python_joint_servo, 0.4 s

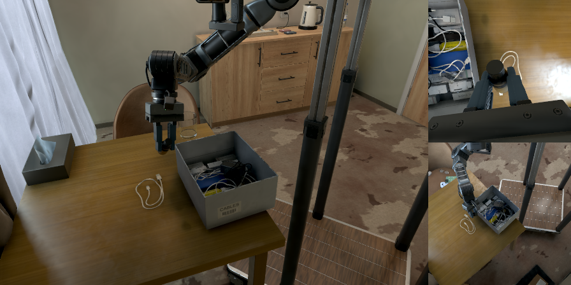R joints -20 50 -78 110 51 -94 149, 425 521 185, -11 29 -95, 52 83 19, 27. Torso joints 413. Camera -67 1030 621, 46 -72 -53, -85 -53 -3
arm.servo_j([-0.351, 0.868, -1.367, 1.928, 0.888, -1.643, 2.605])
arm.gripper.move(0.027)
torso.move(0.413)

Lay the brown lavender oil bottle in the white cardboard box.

arm.servo_j([-0.357, 0.927, -1.525, 2.078, 0.838, -1.858, 2.642])
arm.gripper.move(0.000)
